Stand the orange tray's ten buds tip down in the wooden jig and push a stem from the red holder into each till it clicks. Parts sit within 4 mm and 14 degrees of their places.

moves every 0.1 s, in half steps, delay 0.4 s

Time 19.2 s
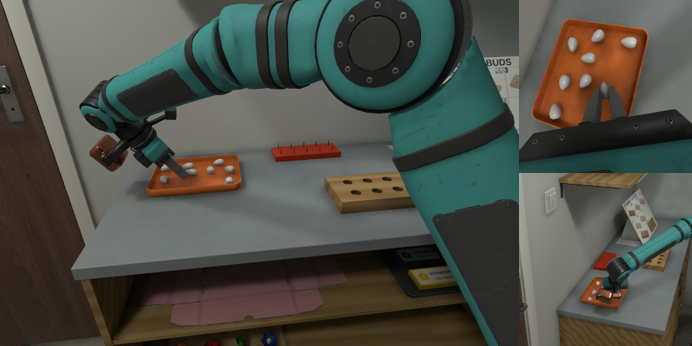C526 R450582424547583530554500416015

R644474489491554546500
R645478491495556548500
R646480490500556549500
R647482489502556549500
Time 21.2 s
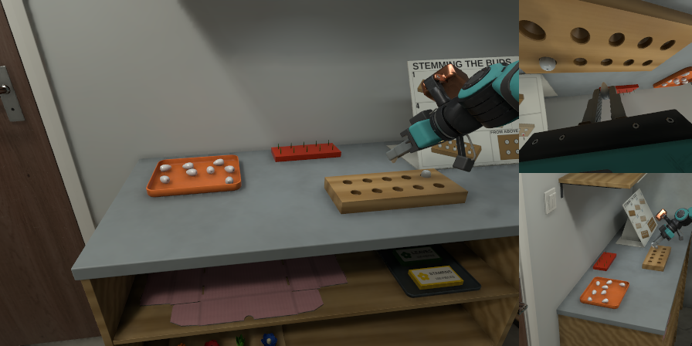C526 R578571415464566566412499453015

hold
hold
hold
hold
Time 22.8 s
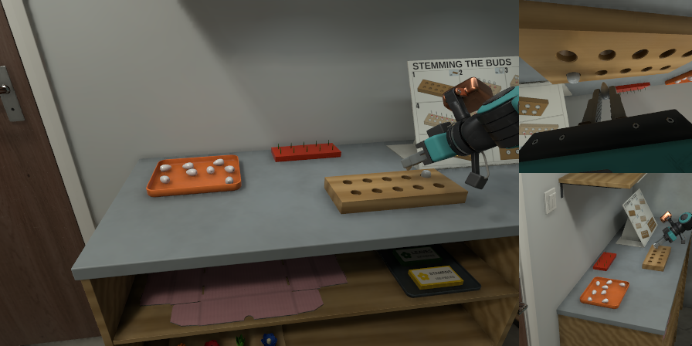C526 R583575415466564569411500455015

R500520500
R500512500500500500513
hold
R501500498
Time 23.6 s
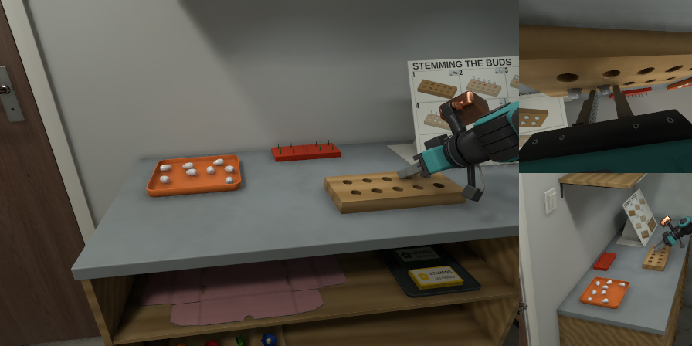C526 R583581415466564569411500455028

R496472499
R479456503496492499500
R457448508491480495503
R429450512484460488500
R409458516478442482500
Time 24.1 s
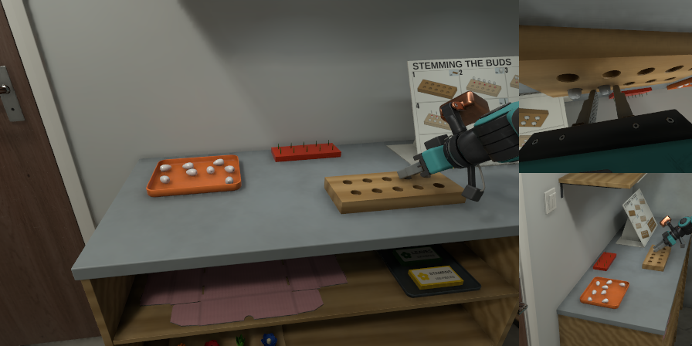C526 R583581415466564569411500455028

R400470519475430479500
R402478519476426475500
R403484516480424473500
R405488515482424471500
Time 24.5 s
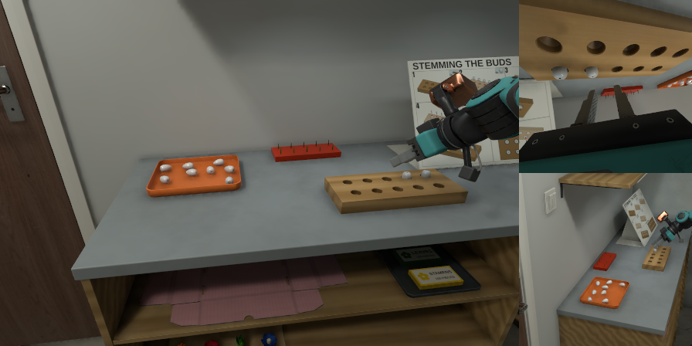C526 R576573416461568561416501446031

R405492516486426469500
R405494518488426467500
R405494518493426466500
R405494518496426467500
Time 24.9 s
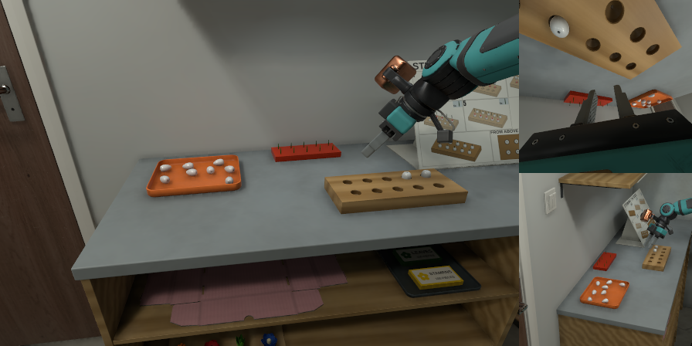C526 R556568420453584527453502412031

R406496515502426467500
R408498515507426467500
R407498516509426467500
R407500518513428468500
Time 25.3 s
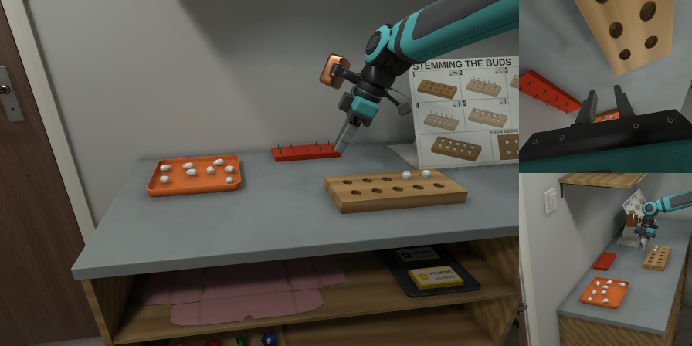C526 R541567423464593504492501400031

R407502517517428472500
R409502517522428473500
R409502515526426477500
R408504518528426477500
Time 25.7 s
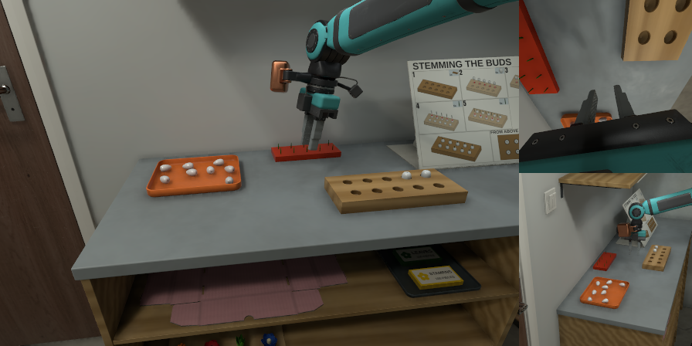C526 R522567427489599495544500410031

R409506517530428482500
R407508518531428485500
R409510517534428492500
R406510516535428495500
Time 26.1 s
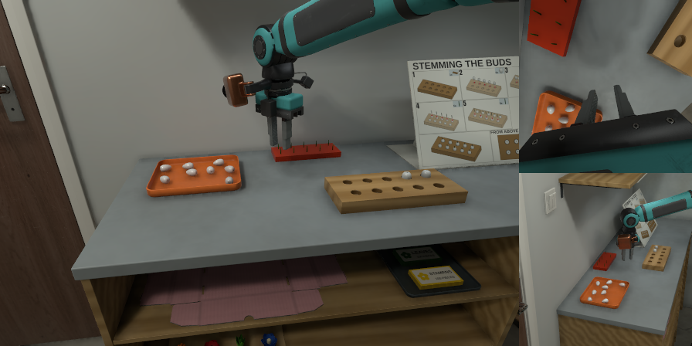C526 R505568431506599509579500439031

R407512518537428499500
R404516520536428501500
R405524520534432506500
R409530518530438507500
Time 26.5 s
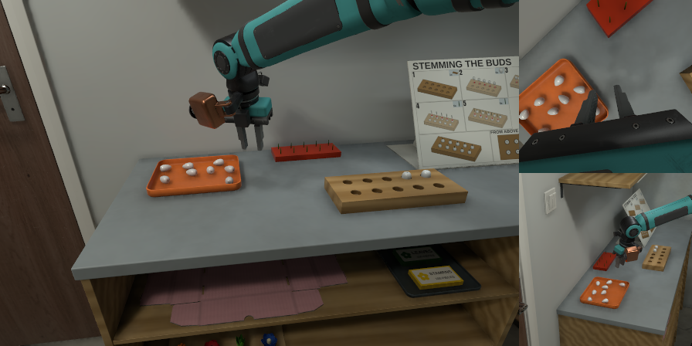C526 R490570434508596528597500476031

R431530514520458509500
R458528508510478506500
R484516503504492504500
R496506500
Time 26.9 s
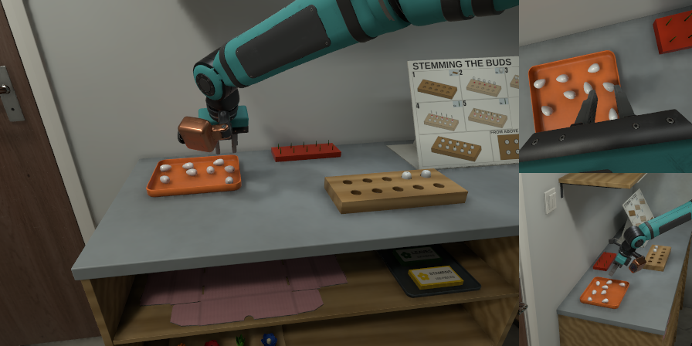C526 R472573437491587548598499521031

hold
hold
hold
hold
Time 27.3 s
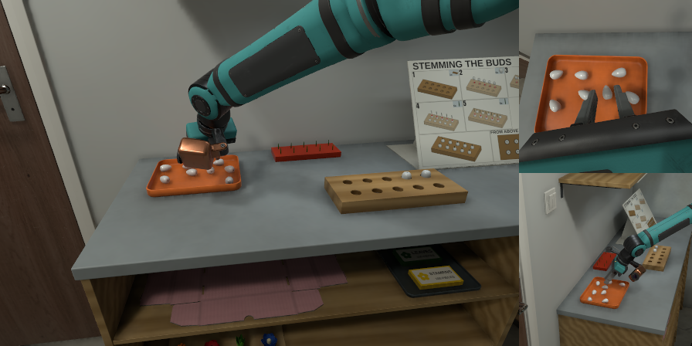C526 R462579439478582553592499539031

R504496500
R506496501
hold
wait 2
R502502500
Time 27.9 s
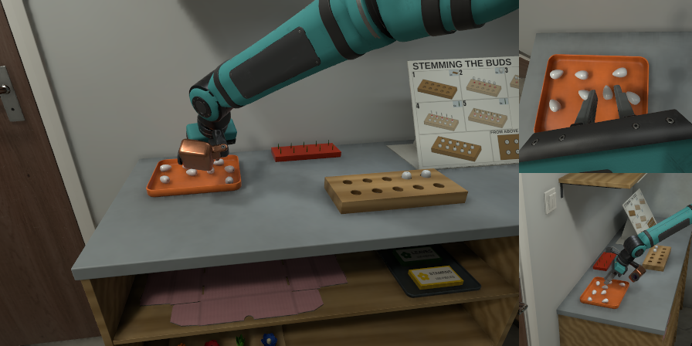C526 R462579439478582553592500539031

R502506500
R500518498
R500526498500502500500
R500534498
R502534498
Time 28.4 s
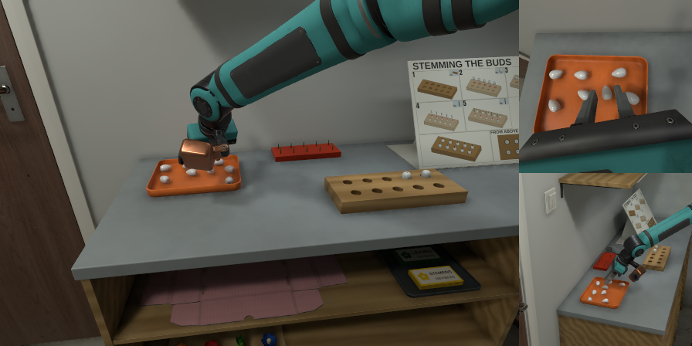C526 R462580439478582553592500539031

R502526498
R502516498
hold
hold
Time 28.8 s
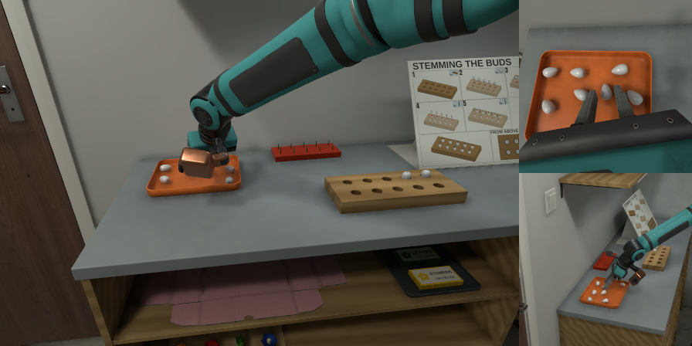C526 R462585439478582553592500539031

hold
R502496500500500500483
hold
hold
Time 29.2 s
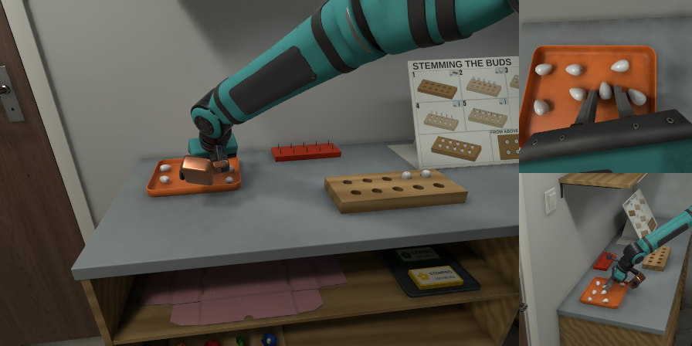C526 R462588439478582553592500539031

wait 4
R502498498
hold
R502498498500500502497
hold
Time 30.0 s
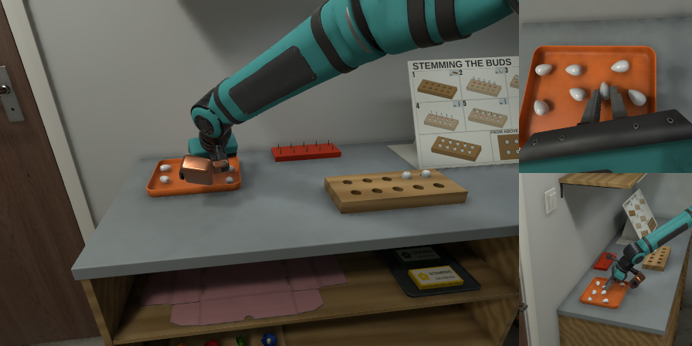C526 R462588439478582553592499539017

R502498500500500500496
R502498500500500500509
hold
hold
hold
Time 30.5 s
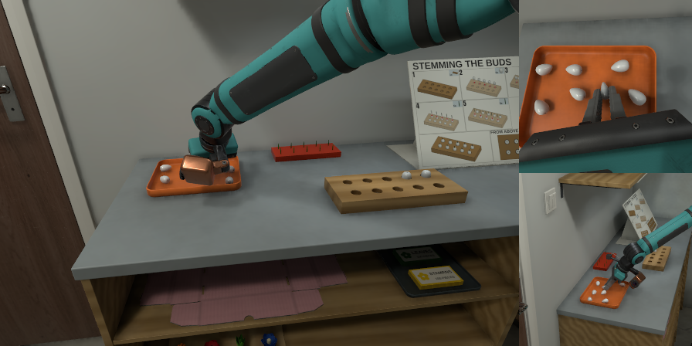C526 R462588439478582553592500539014

R502486498
R506472499
R523452494496506498500
R545440490490516497500
R576438481476534494500
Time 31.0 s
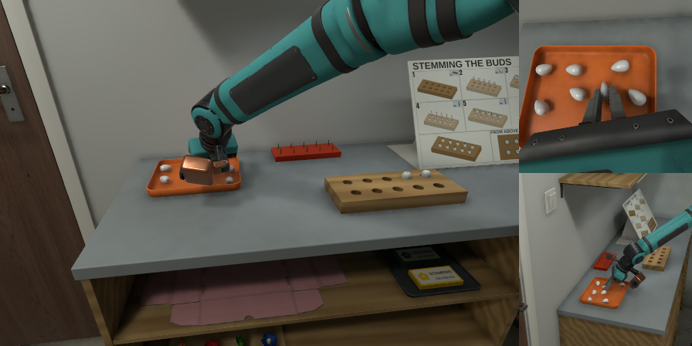C526 R462588439478582553592500539015

R601442476466550493500
R615456471458560493500
R617464471453564495500
R616472471452566499500
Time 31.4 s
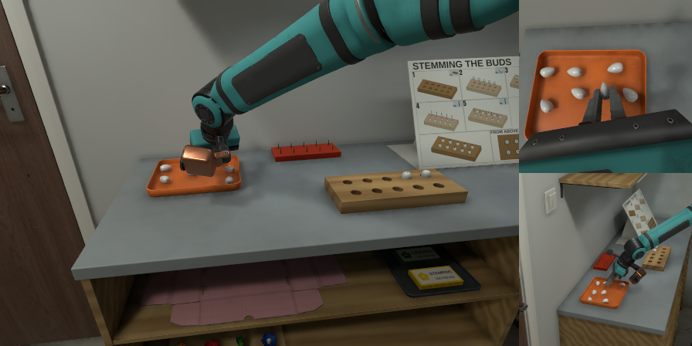C526 R467580438482584551594500533015

R613476472452568506500
R612480471455568510500
R612482471453566514500
R612486471455566518500
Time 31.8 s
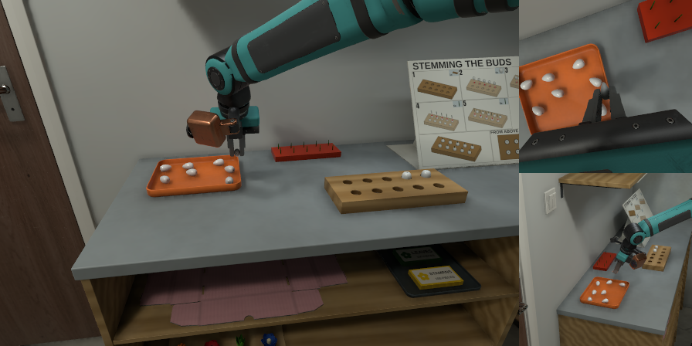C526 R484573434498594534600501502015

R610488472458566523500
R611490474462566526500
R610492472466566530500
R611492471469566536500
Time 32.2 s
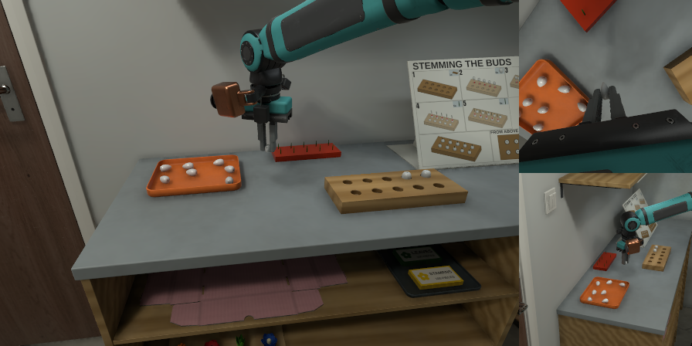C526 R504570429501600505592501461015

R610494470473566538500
R610496471478564540500
R610500472482564541500
R611504471488564542500
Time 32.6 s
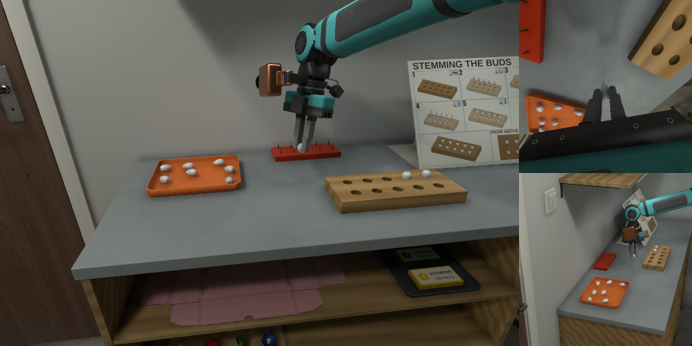C526 R524568424482597484568501426015

R612508470491564544500
R609516471497560542500
R603522471500554537500
R576528480502536523500
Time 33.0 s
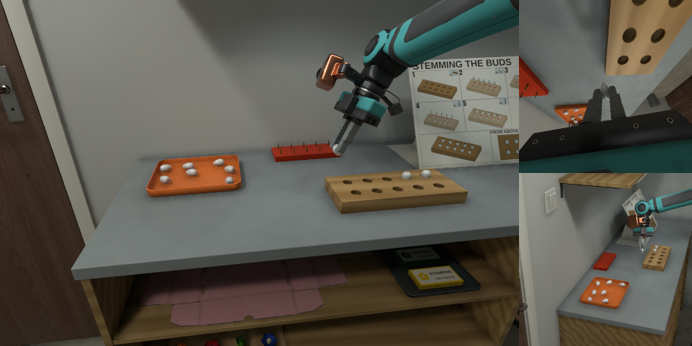C526 R544568419451585484532501405015

R547528486502518511500
R519520494
hold
R500500496500500498500
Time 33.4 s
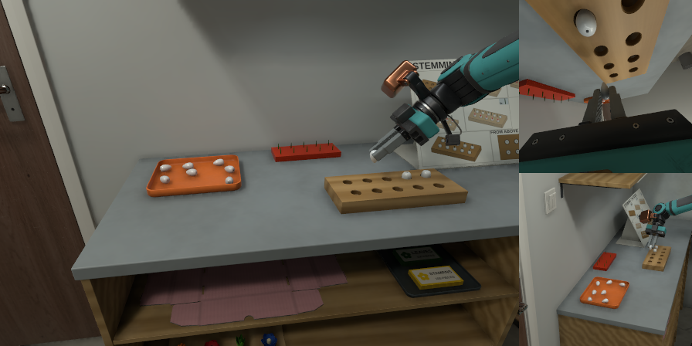C526 R564570414427568505494500400015

hold
hold
hold
hold
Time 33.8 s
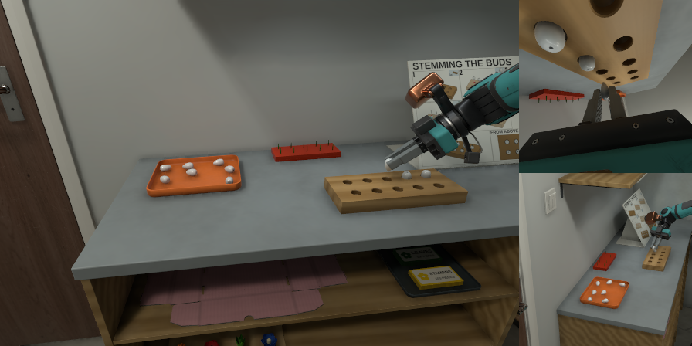C526 R570574413424564511486500401015

R498498498
R496498498
hold
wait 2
R500500498
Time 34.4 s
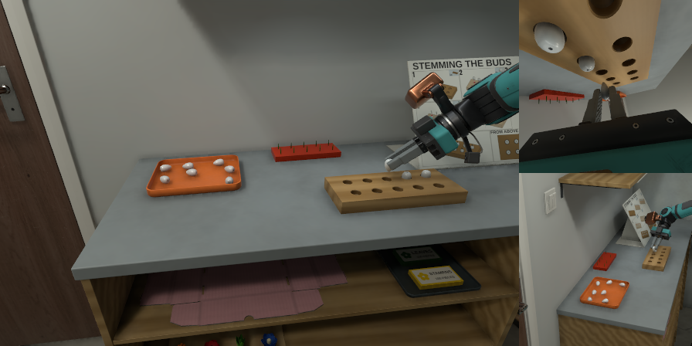C526 R570574413424564511485500401015

R500506498
R500514498
R500520498
R500524498
R500524498
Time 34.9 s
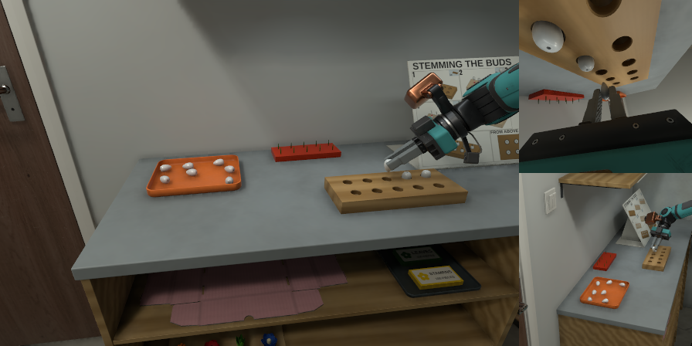C526 R570575413424564511485500401015

R500520498
R500512498500500500514
hold
R498500498
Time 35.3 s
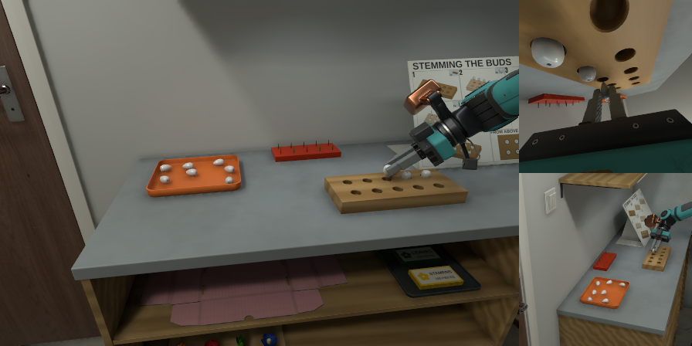C526 R570579413424564511485500401015

hold
hold
hold
R500486496
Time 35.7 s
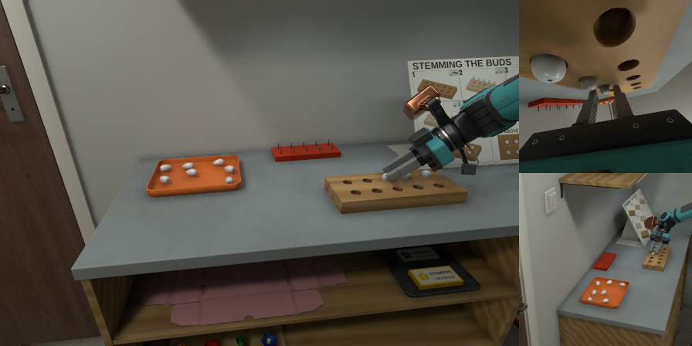C526 R570581413424564511485500401029

R496474498
R480456502500508496500
R457448510499516492503
R430450517495534482500
R413460522491550476500
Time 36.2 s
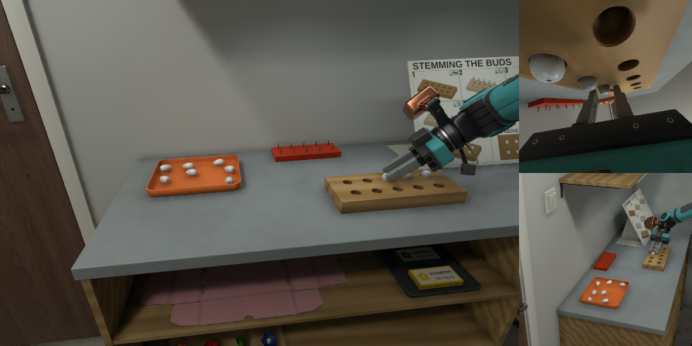C526 R570581413424564511485500401029

R408472523490558472500
R413478521489558475500
R422484521489554477500
R428486517488550480500
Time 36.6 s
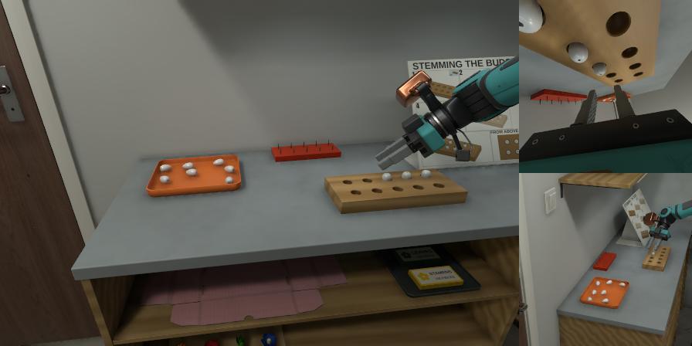C526 R564573414429568517476499403032

R430488518488548480500
R432490518485548482500
R430492519482550484500
R425494520479554484500
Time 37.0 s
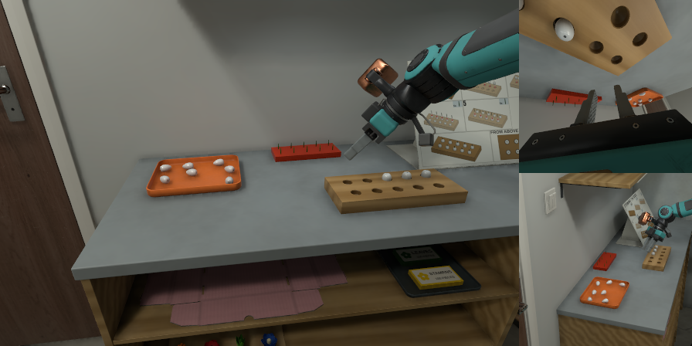C526 R548569418451581532444499417032

R418494521473560485500
R411496524470566486500
R407498525467568489500
R404498524465570491500
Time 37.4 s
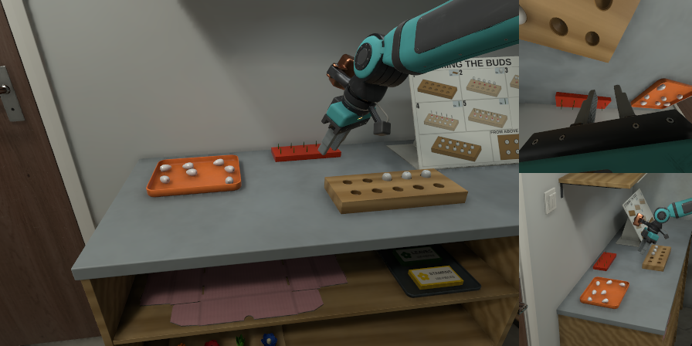C526 R533568422474590536419500441032

R406498524465570495500
R404500523463570500500
R404502524464570503500
R404504527464570508500
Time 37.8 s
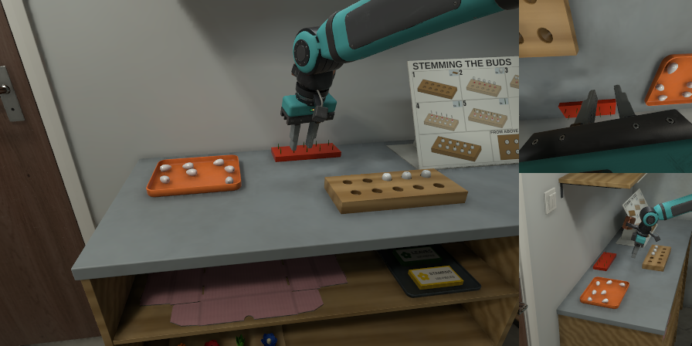C526 R517567427494597524402500479032

R405504525466568512500
R405506524467568516500
R404506526468568521500
R403506527471570525500
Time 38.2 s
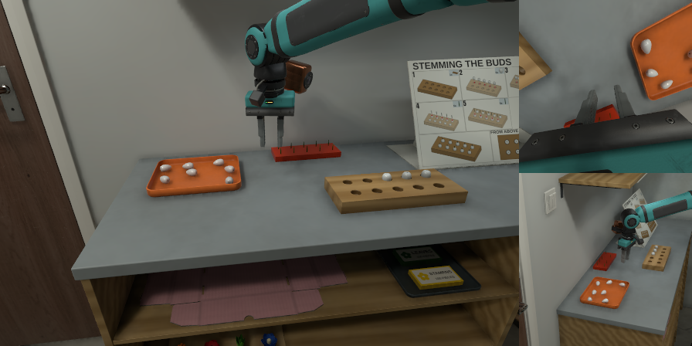C526 R501567431501600505402500518032

R402508527473570527500
R403510526477570531500
R401514528481570534500
R400516528484568534500
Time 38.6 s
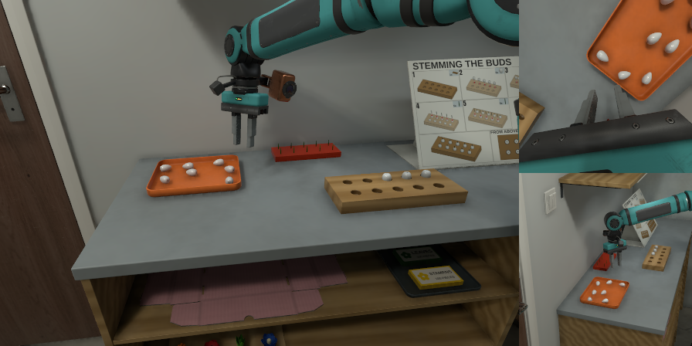C526 R484569436490599486418500558032

R400520528488564533500
R406528526492558532500
R429530520495540524500
R457526513500522514500
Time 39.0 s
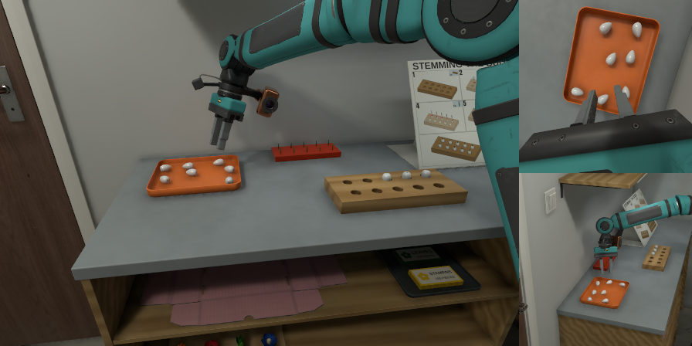C526 R465571441466592481451500587032

R481516507
hold
hold
hold
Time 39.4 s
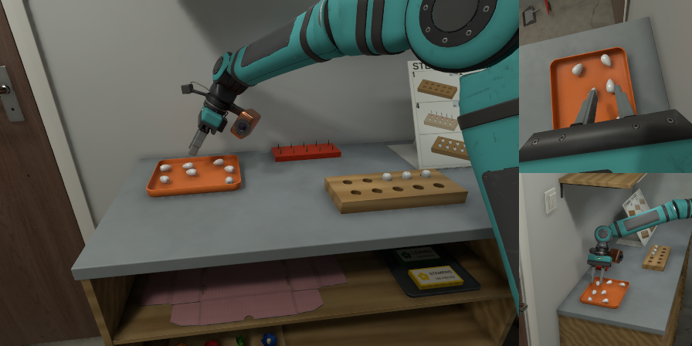C526 R447577446444583492486501599032

hold
hold
R504496499
hold
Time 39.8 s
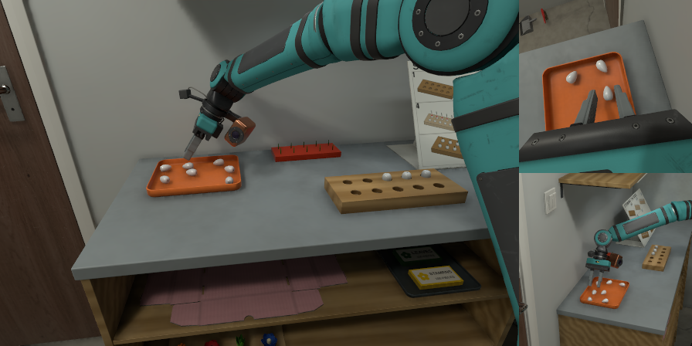C526 R445579446443582493488500599032

R504496499
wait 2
R504502499
R504508499
R502518502500502500500
R502526502
R502532500
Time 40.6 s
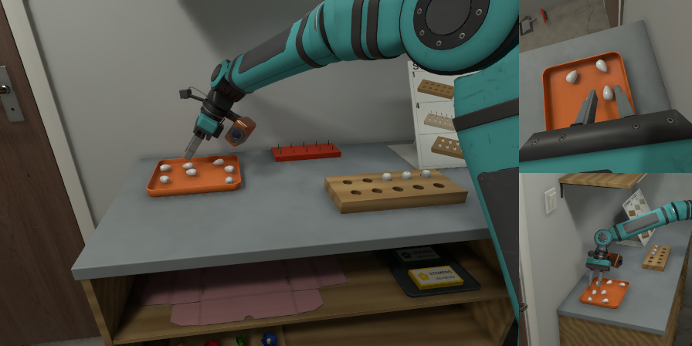C526 R446579446443582494488500599032

R502532500
R502526500
R502518500
hold
